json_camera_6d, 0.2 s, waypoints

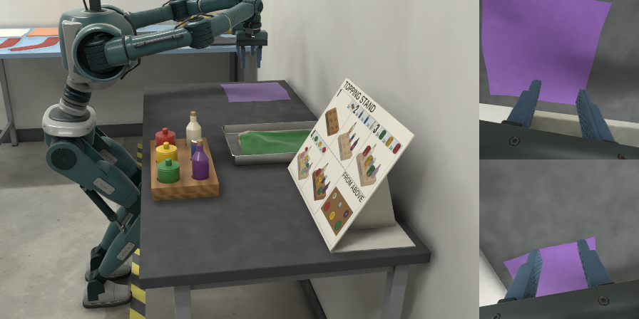R 42 -349 1941, -1 91 42, -100 3 -9, 45. L 23 -430 2121, -1 91 42, -100 2 -9, 45. Base. Camera 1448, 1 -91 -41
{"right": {"position": [0.042, -0.349, 1.941], "rotation": [0.091, 0.421, -0.902, -0.996, 0.027, -0.088], "gripper": 0.045}, "left": {"position": [0.023, -0.430, 2.121], "rotation": [0.088, 0.415, -0.906, -0.996, 0.024, -0.085], "gripper": 0.045}, "base": [0.000, 0.000, 0.000]}

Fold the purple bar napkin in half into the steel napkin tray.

{"right": {"position": [0.042, -0.349, 1.941], "rotation": [0.091, 0.422, -0.902, -0.996, 0.027, -0.088], "gripper": 0.045}, "left": {"position": [0.023, -0.430, 2.120], "rotation": [0.087, 0.416, -0.905, -0.996, 0.024, -0.085], "gripper": 0.045}, "base": [0.001, 0.026, 0.029]}
